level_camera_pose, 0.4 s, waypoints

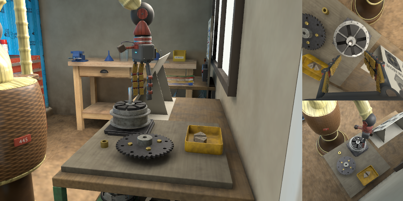R -28 205 920, 1 100 -1, -45 1 89, 82. Base. Camera 353, 0 25 97, 100 0 0
R493551480501600499455501589082 B500500500

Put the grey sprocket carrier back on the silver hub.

R493535470510599491424514564082
